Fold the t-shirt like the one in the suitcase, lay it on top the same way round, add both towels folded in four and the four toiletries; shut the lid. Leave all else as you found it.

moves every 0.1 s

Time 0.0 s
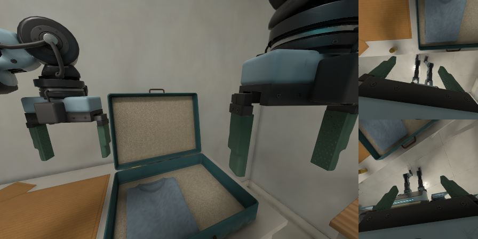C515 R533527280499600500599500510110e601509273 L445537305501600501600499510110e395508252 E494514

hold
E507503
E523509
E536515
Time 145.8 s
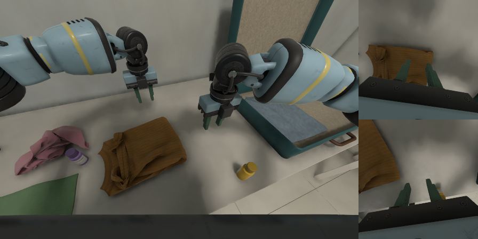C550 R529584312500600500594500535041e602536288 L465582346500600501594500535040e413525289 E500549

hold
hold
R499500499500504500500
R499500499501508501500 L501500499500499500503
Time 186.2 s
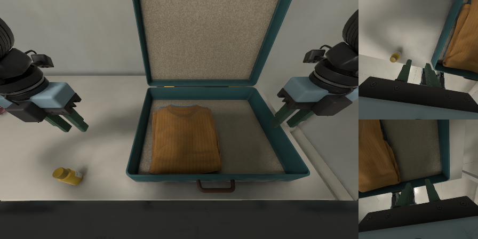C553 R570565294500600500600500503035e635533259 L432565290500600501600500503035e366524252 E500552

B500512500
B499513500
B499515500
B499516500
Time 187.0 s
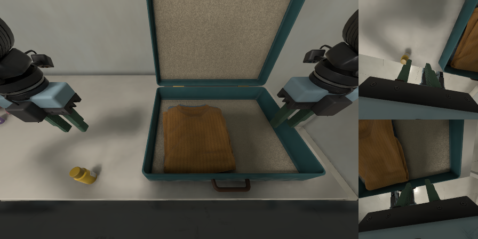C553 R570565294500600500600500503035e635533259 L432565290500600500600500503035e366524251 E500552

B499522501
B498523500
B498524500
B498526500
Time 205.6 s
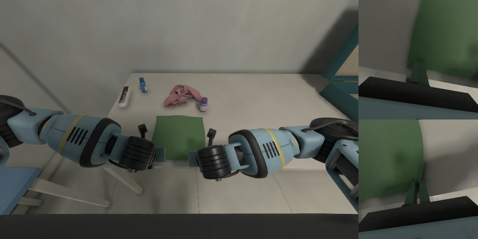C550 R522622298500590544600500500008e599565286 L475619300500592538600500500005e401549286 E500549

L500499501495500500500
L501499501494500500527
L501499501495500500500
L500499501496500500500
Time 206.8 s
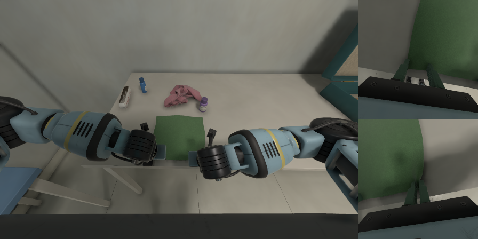C550 R522622298500590544600500500008e599565286 L475622301500596530600500500046e401550286 E500549

L500501500
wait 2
L500501500
L500502500
L500503500
L500503500
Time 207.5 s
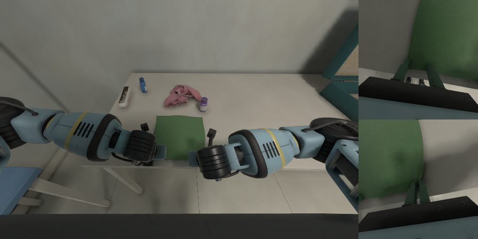C550 R522622298500590544600500500008e599565286 L475622301500595530600500500046e401550286 E500549

L500503500
L500504500
L500504500500500501495
L501504500
L502504500499500500494
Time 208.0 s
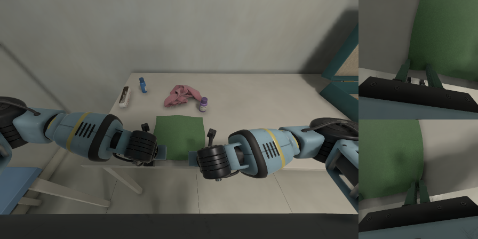C550 R522622299500590544600500500008e599565286 L476622301499595530600500500036e402550286 E500549

hold
L501503499500500500495
L502503500500500500500
L502504500499500500495
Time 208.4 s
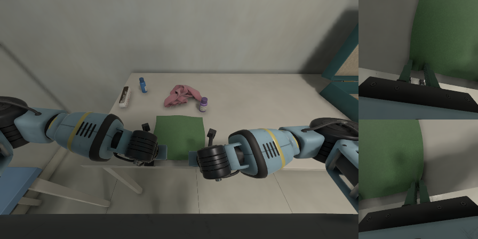C550 R522622298500590544600500500008e599565286 L476622301500595530600500500031e402550287 E500549

L502504500
L501504499500500500495
L502503499
L502503499500500500495
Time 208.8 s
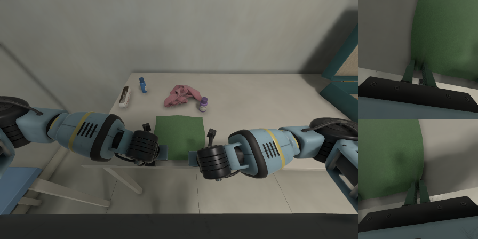C550 R522622298499590544600500500008e599565286 L477622301500595530600500500017e403550287 E500549

L502504500
L501504500499500500494
L501504500
L501504500499500500496
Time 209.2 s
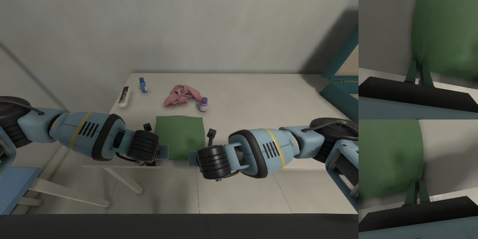C550 R522622298499590544600500500008e599565286 L478622301500595530600500500008e403550287 E500549

hold
L502504500500500500500
hold
L502503500
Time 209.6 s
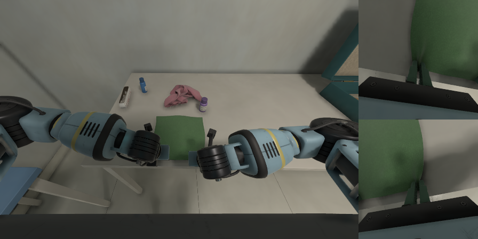C550 R522622298499590544600500500008e599565286 L478622301500595530600500500008e404551287 E500549

hold
L501504500
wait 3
R501496503499500500500 L500499502
R501491506497500500500 L500494505499500500500
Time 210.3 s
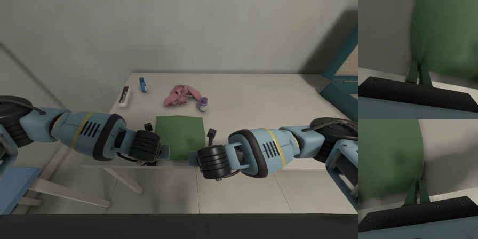C550 R522622299500590543600500500008e599564286 L478622301500596530600500500007e404550287 E500549

R501486510496500500500 L500488509499499500500
R501482513495499500495 L500483511499499500495
R501481515494500500500 L499481513498500500500
R501481515494500500500 L499482514497500500500
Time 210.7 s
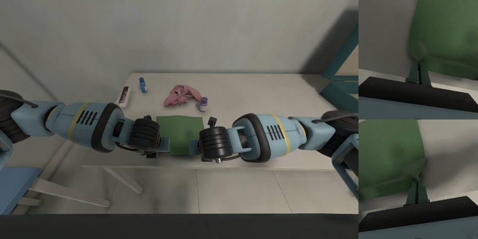C550 R523615304500593537600500501004e600559287 L478615305500596528600500501005e403546288 E500549

R501482516494500500500 L499482515496499500500
R501482516494500500500 L499482516496499500500
R501482517494500500500 L499483517495500500500
R500483518493500500500 L499484517495500500500
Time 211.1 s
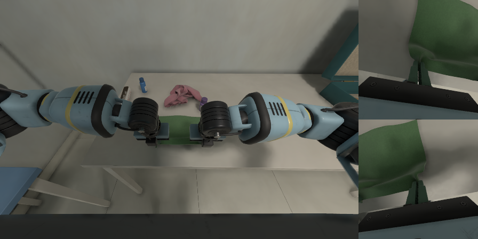C550 R523607311499596528600500501004e600554288 L478607312500598521600500501005e403542288 E500549

R500485519494500500500 L499486518495500500500
R500488519494500500500 L499488519495500501500
R501490520493500500500 L500490520494500501500
R501492522491500500500 L500492521494500500500
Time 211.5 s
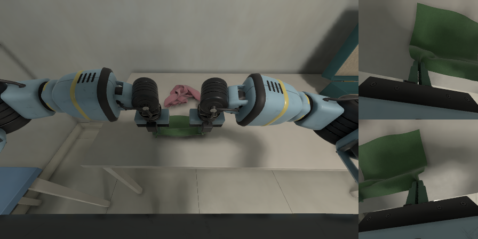C550 R523601319499598519600501501004e598550290 L478602320500599513600500501005e405539289 E500549

R500494522491500500500 L499494523494500500500
R500496522491500499500 L499496523494500500500
R501499522492500499500 L500500522494500501500
R501504521494500500500 L499506521495500501500
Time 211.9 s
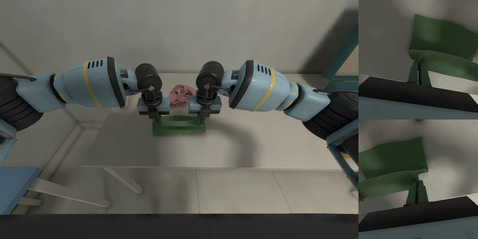C550 R522599329500600505600500501004e592549292 L478600330500600504600500501005e410540291 E500549

R501511519495500500500 L499512519495500500500
R501517519495500500500 L499516518496500500500
R500520519495500499500 L499519519496500501500
R500520518496500499500 L500520519496500501500
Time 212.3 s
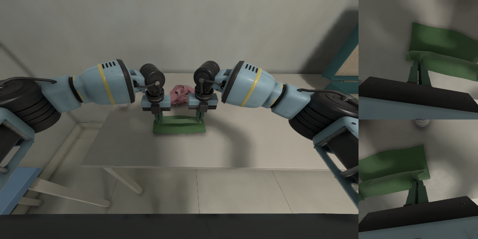C550 R522605337500600497600500501004e585551294 L478606338500600497600500501005e417544293 E500549

R501519518497500500500 L500519518495500500500
R501517518497500500500 L500518518495500500500
R501517518497500500500 L499517519495500500500
R500517518497500500500 L499516518496500501500
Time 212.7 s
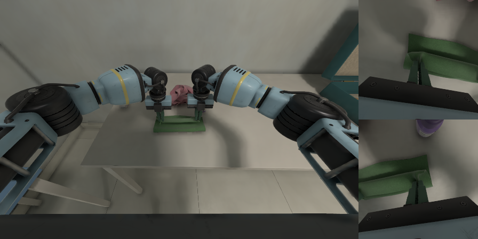C550 R522613345500600491600500501004e577554295 L478614346501599489600499501005e427549294 E500549

R500514515497500499500 L499513515497500501500
R500510510498500499500 L499510510498500501500
R501505505 L500505505499500500500
hold
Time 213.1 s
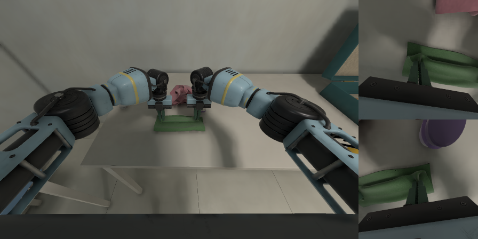C550 R522617350500599488600500501004e569555296 L478618350501599485600500501005e436552295 E500549

hold
R500501500
R500500499 L499500500
R500496497 L499496497
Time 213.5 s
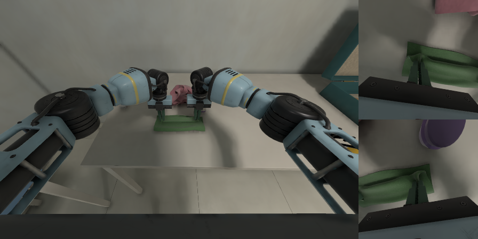C550 R522617350500599488600500501004e570555296 L478618350501599485600500501005e436552295 E500549

R500491494 L499491494
R500486489499500500500 L499485490
R500483486 L500481487
R500482484 L500480484
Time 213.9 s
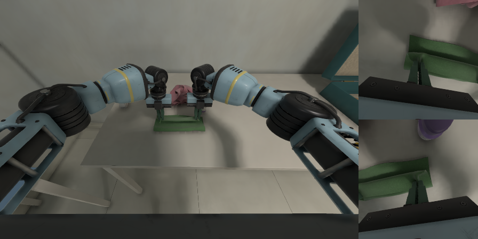C550 R522613346500599488600500501004e574553295 L478613347500599485600500501005e430549295 E500549

R500483482498500500500 L500482483500499501500
R499484482 L500483483
R499484482498500500500 L500484482
R500485480 L500484480499500500500e486488498
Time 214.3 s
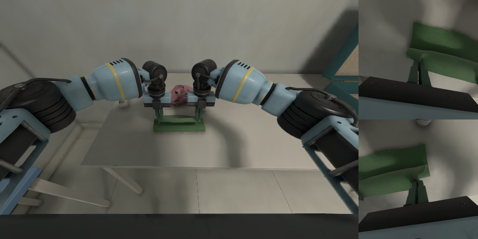C550 R522605339500599486600500501004e580551295 L478606340500599486600501502005e422545294 E500549

R500486478498499500500 L500485479498500500500
R500486475497499500500 L500485475
R500486473497500500500 L500486473498500500500
R500487474 L500487474497500500500
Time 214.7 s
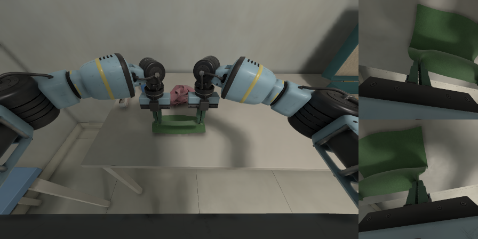C550 R522598328500599483600500501004e586550294 L478598329500599484600501502005e416541292 E500549

R500490478498500499500 L500490478497500500500
R500496486496500499500 L500496486497500500500
R500504494496500500500 L500504494496500500500
R500515500496500500500 L500515500496500500500
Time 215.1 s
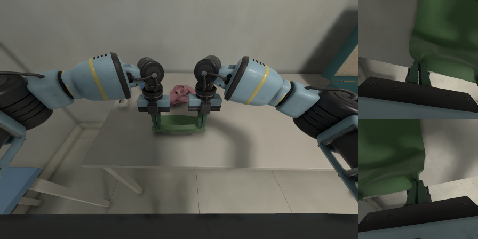C550 R522597321501598479600500501004e588550293 L478597322500598479600501502005e414540292 E500549

R500524504496500500500 L500524503496500500500
R500526506 L500526506
R500523509 L500523509499500500500
R500520512500500500500 L500520512
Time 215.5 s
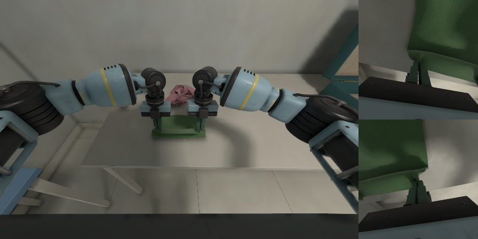C550 R522607323501597475600500501004e586554293 L478607324500597475600501502005e417546292 E500549

R500519515 L500519514
R500515514 L499515514
R501510511 L500510511
R500504506 L500505506
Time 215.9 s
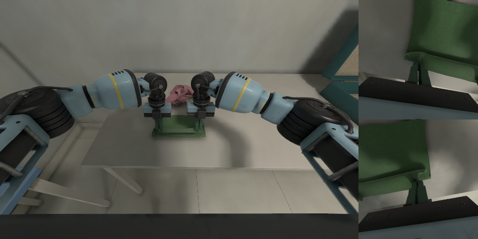C550 R522613329501597475600500501004e582557294 L478613330500597475600501502005e421549293 E500549

hold
R500500500
hold
L500500501
R500501504 L500501505
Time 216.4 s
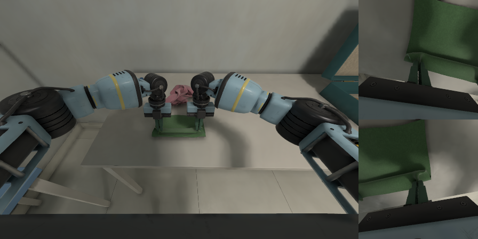C550 R522613330501597476600500501004e581557294 L478614331500597475600501502005e421550293 E500549

R500503510501500500500 L501502509501500500500
R500504516502500500500 L501504515502500500500
R500505520502500501500 L501505520503500500500
R500505522503500501500 L500505523503500500500
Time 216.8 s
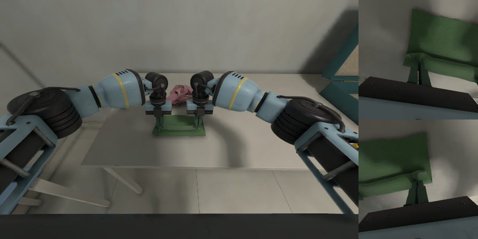C550 R522615334500597477600500501004e577557295 L478615336500597477600500502005e425550294 E500549

R500505523503500500500 L500505523503500500500
R500504523505500500500 L500505523505500500500
R500504523507500500500 L500504524507500500500
R501504524509500500500 L501503524508500500500
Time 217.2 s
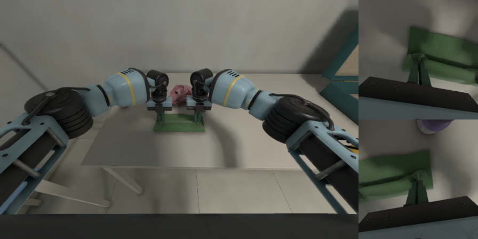C550 R522617346500599484600500501004e571556295 L478617347500599484600500501005e432551295 E500549

R500504524509500500500 L500503523509500500500
R500503520507500500500 L500503519508500500500
R500502514505500500500 L500502514505500500500
R501501507 L500501508
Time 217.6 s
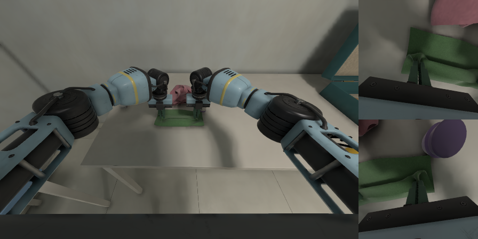C550 R522618354500600494600500501004e568555296 L478618355500600494600500501005e436551295 E500549

R500500502 L500500503501500500500
hold
hold
R500500500500500500531 L500501500500500500531
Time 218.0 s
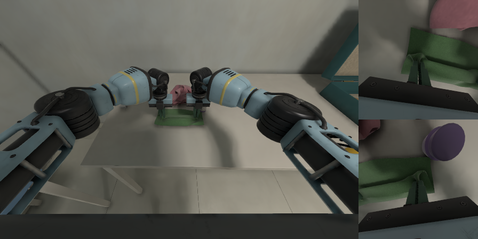C550 R522618355500600495600500501004e568555296 L478618356500600495600500501005e436551295 E500549

hold
L500500500
hold
hold
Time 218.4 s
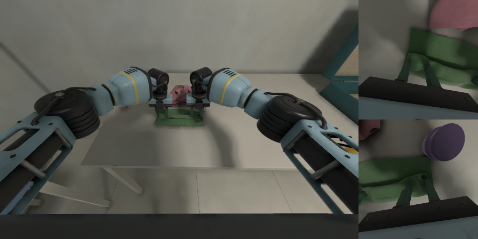C550 R522618355500600495600500501035e568555296 L478618356500600495600500501036e436551295 E500549

hold
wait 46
R500495501 L499495500
R501488502501500500500 L499489501501500500500
R501482502502500500500 L498483502502500499500
